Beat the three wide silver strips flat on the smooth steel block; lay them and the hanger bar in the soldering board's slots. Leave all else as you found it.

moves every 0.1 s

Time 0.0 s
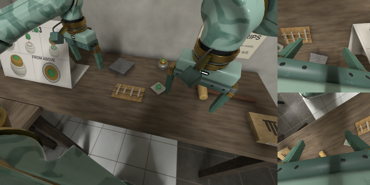C550 R533568299500600499414500551110e592509257 L451575350500600500414500551110e392542316 E530550

hold
E490499
E465496
E431492
E398487
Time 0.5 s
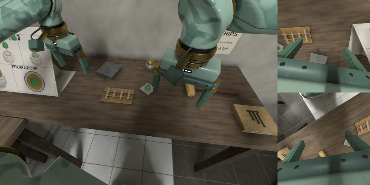C549 R522569304500600499407500536110e587509272 L432575340500600500407500536110e379542297 E521549

E377485
E373484
E387486
E416490
hold
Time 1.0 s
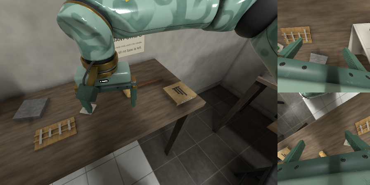C545 R478570303501600500402500479110e550511312 L383577285500600500402500479110e363544220 E488545

hold
hold
hold
hold
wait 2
L506500491
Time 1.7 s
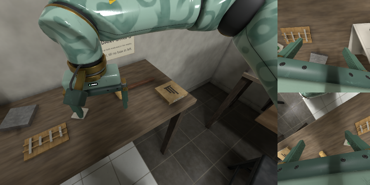C545 R475570302501600500403500474110e546511314 L381577279500600500403500475110e363544214 E485545

L512500481500499500500
R501499499 L518502469500498500500
L522505462500498500500
L523510460500498500500
L522513462500498500500
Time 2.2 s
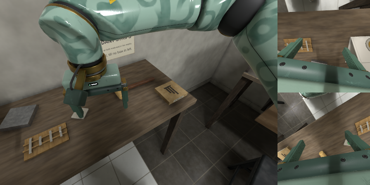C545 R475570302501600500403500474110e547511315 L390579264499600500404499472110e364537198 E485545

L517513471
L512510480500499499500
L506505490
hold
hold
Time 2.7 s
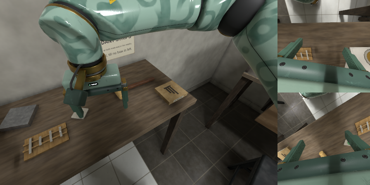C545 R475570302501600500403500474110e547511315 L395584255500600500404500471110e367531189 E485545

hold
R500497499 L500497499e500496498
R500489498e500484494 L501490499e502479498
R500480498501500500500e501473490 L501481498501500500500e504464496
R501475498e502468488 L501476498e505453497
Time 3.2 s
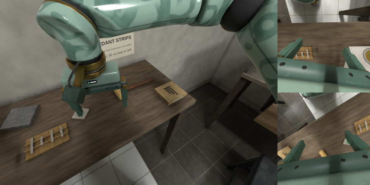C545 R474569303501600500403501474110e546508313 L395583256500600500404500471110e367526189 E485545

R501475499e502470489 L499475499501499500500e507445498
R500480500e501473491 L499480499e509439502
R500489501499500500500e500482494 L499487501e513438506
Re500492497 Le514451508
hold
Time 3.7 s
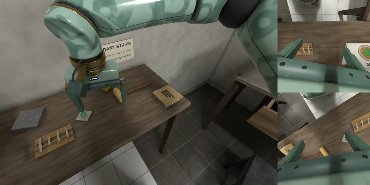C545 R473571308501600500403501474110e545507314 L393584261500600500404500471110e371508196 E485545

L500500500500500500500
hold
hold
R500499500 B501501502
B503504508
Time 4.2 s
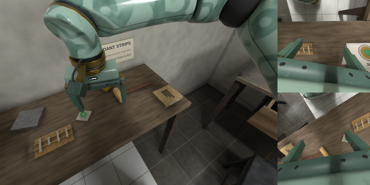C545 R473571308500600500403500474110e545507314 L393584261500600500404500471110e372506196 E485545

L500500500 B507508519
B512514531
B517519543
R499500500 B520524552
B522527559
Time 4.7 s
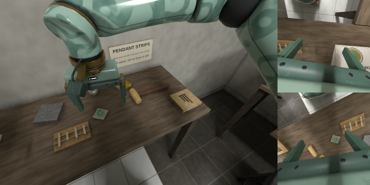C545 R473571308500600500403500474110e545507314 L393584261500600500404500471110e372506195 E485545

B524530564
B525531568
B526532570
B526532569
B524530565
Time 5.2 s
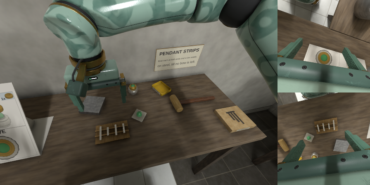C545 R473571308501600500403501474110e541507316 L394584261500600500404500471110e370506193 E485545

B522528560
B520524554
B518520545
B514516535
B509511524
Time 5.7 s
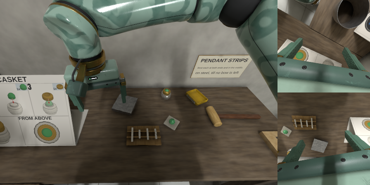C545 R473571308501600500403501474110e546506314 L394584261500600500404500471110e372506195 E485545

B504505512
hold
hold
hold
hold
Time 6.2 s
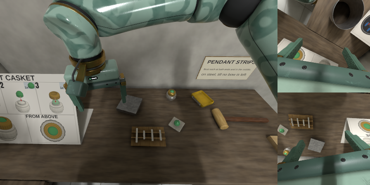C545 R473571308501600500403500474110e545507314 L393584261500600500404500471110e372506196 E485545

hold
hold
R512508501500502500465
R524517502500505500500
R537528503500508500500
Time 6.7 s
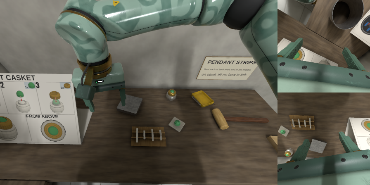C545 R478574308501600500403501477075e550508315 L394584261500600500404500471110e372506196 E485545

R544534504500510500500
R547541504500510500500
R545543504500510500500
R543544503500510500500
R540542503500509500500
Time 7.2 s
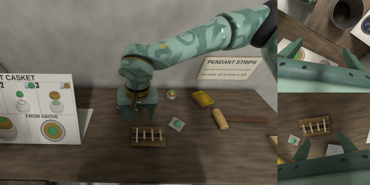C545 R501595310500600500400500495075e570520318 L394584261500600500404500471110e372506196 E485545

R531534502500506500500
R521525501500505500500
R511512500
R503503500
R500500500
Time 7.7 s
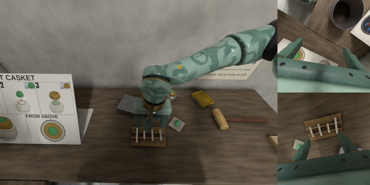C545 R510606311500600499400500502075e579526318 L394584261500600500404500471110e372506196 E485545

hold
R500501500500500500460
R498509502500500500460
R495520503500500500460
R492532505500500500484
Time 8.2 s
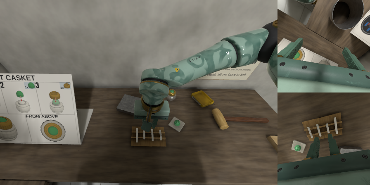C545 R509610312500600499400500502023e577529319 L393584261500600500404500471110e372506196 E485545

R491537506
R493532505
R495522504501500500500
R497511502
R499504501
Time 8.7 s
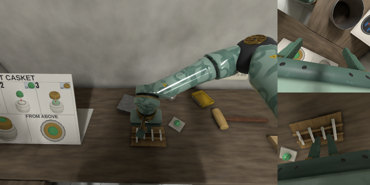C545 R506624314500600500400500502019e572537321 L394584261500600500404500471110e372506196 E485545

hold
hold
hold
hold
R500504499
R500509499
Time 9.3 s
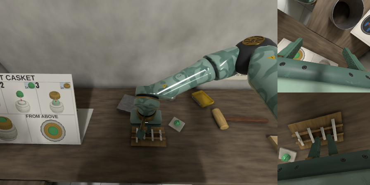C545 R506625314500600500400500502019e571538321 L393584261500600500404500471110e372506196 E485545

R500512499
R500510499
R500506499
hold
hold
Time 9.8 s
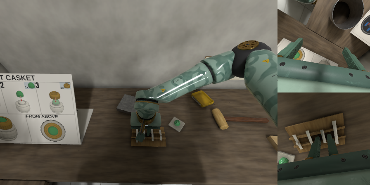C545 R506629313500600500400500502019e571540321 L394584261500600500404500471110e372506196 E485545

R500500500500500500481
hold
hold
hold
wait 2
R499489503500501500500
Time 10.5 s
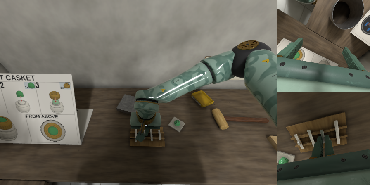C545 R506629314500600500400500502006e570540321 L394584261500600500404500471110e372506196 E485545

R496480509500504500500
R489478524500510500500
R483484539499515500500
R478489549499519500500
R477493552500521500500
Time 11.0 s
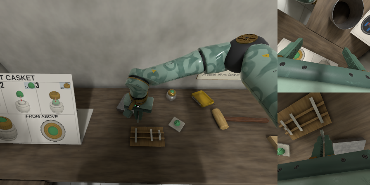C545 R500621328500600499402501522006e566537321 L394584261500600500404500471110e372506196 E485545

R476497552501521500500
R476500553501521501500
R477505551501521501500
R479508548501519500500
R483508538501515500500
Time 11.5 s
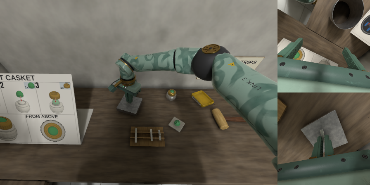C545 R487622357500600499419501558006e548543321 L394584261500600500404500471110e372506195 E485545

R488506526501510500500
R494504514501506500500
hold
R501500500501500500500
R501500499
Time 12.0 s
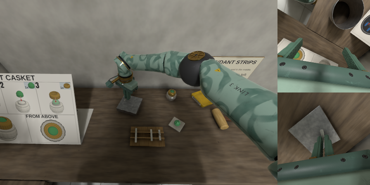C545 R484623362500600500423500564006e539546319 L394584261500600500404500471110e372506196 E485545

hold
R500501500
R498503501
R497507501500500499500
R498509501
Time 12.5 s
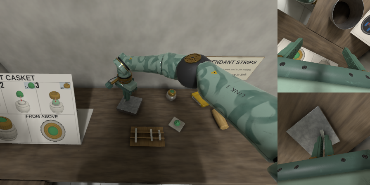C545 R484625362501600500423501564006e537548319 L394584261500600500404500471110e372506196 E485545

R499508501
R500505500
R500502499500500500516
hold
hold
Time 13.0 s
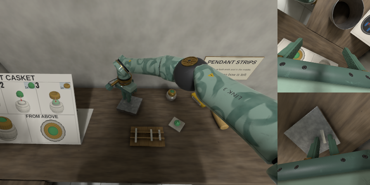C545 R483627363501600500423501564022e536549318 L394584261500600500404500471110e372506196 E485545

hold
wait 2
R503489496501498500496
R507479490501496500500
R517478475500490500500
R527485459500484500500
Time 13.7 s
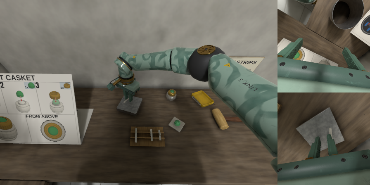C545 R487621358501600501419500558018e545543321 L394584261500600500404500471110e372506196 E485545

R533491449500481501500
R535494446499480501500
R535499446499479500500
R535504446499479499500
R534509447499480499500
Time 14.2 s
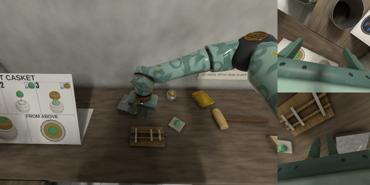C545 R505620329500600501403500523018e570535321 L394584261500600500404500471110e372506196 E485545

R532511450499481500500
R526511460499484500500
R518509472499489499500
R509505485499494499500
hold
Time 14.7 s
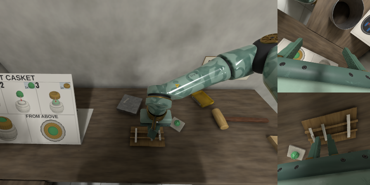C545 R515624314500600500400500502018e580536319 L394584261500600500404500471110e372506196 E485545

hold
hold
R498504495
R496509491
R497512493
R499511497
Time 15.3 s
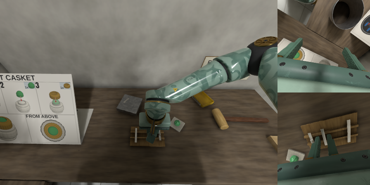C545 R514627311500600500400500502018e578538319 L394584261500600500404500471110e372506196 E485545

R500507499
R500503500
hold
hold
R500501500500500500481
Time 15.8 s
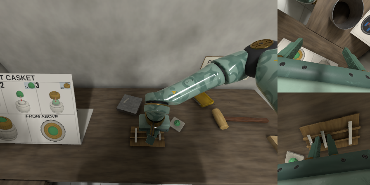C545 R514629311500600500400500502018e577539319 L393584261500600500404500471110e372506196 E485545

R500500500
hold
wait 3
R498489504500502500500
R495479510500505500500
R486478524500513500500
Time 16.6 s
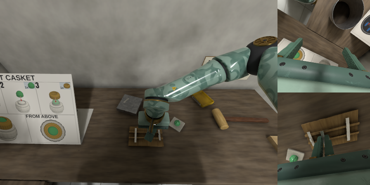C545 R513626312500600500400500504006e578537319 L394584261500600500404500471110e372506196 E485545

R478484539500520500500
R473490549500525500500
R471495552500526501500
R471500550501526501500
R472504548501525500500
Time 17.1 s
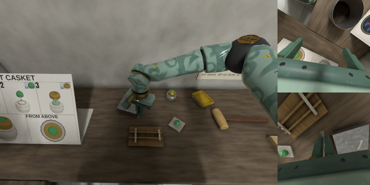C545 R500620337500600499411501546006e565538321 L394584261500600500404500471110e372506196 E485545

R478506538501519500500
R485506526501513501500
R493503514501507501500
hold
hold
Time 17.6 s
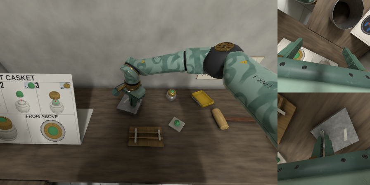C545 R493622349500600500423500564006e556542322 L393584261500600500404500471110e372506196 E485545

hold
R500505500
R500510500501500499500
R500512499
R500509499
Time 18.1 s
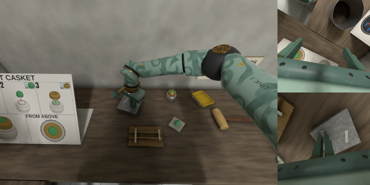C545 R493625349500600500423500564006e555544322 L394584261500600500404500471110e372506196 E485545

R501506500
R501502500500500500516
hold
hold
hold
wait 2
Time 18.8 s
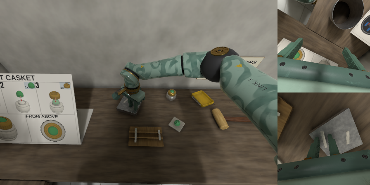C545 R493627349501600501423500563022e554545322 L394584261500600500404500471110e372506196 E485545

R501490497500499500496
R501481491500496500500
R503481476500488500500
R504488460500480500500
R506495449500474500500
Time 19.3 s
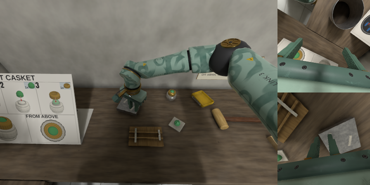C545 R494621340500600501414500550018e559539322 L394584261500600500404500471110e372506196 E485545

R506500446499472500500
R506504447499473500500
R506508450499475500500
R505509460499480500500
R503507473499486500500
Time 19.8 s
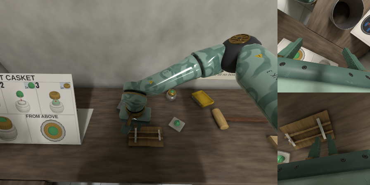C545 R496623315499600500400499508018e563537322 L394584261500600500404500471110e372506196 E485545

R502504486499493499500
hold
R500499499500500500500
R500499500
hold
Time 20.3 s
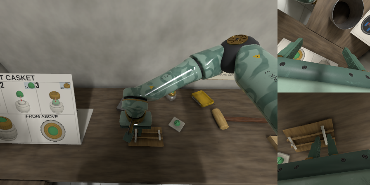C545 R497624311500600500400500502018e562537322 L394584261500600500404500471110e372506196 E485545

R500501500
R499505500500500499500
R498509500500499498500
R499510500
R500509500500500499500
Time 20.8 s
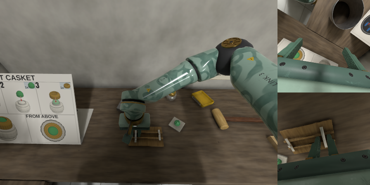C545 R496627311502600500400502501018e560539322 L394584261500600500404500471110e372506196 E485545

R501506500
hold
hold
hold
R500500500500500500481
hold
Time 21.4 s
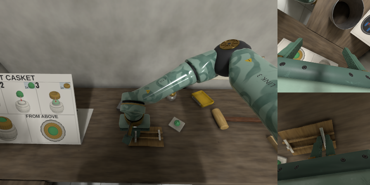C545 R496629312502600500400502502007e559540322 L393584261500600500404500471110e372506196 E485545

hold
hold
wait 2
R499490503500502500500
R497480510500505501500
R494478528500513501500
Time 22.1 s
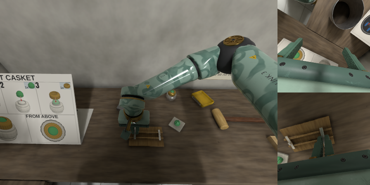C545 R496624315502600500400502507006e560538322 L394584261500600500404500471110e372506196 E485545

R491484545500520501500
R488490555500525500500
R488495558500526500500
R488501558501526501500
R489505555501525501500
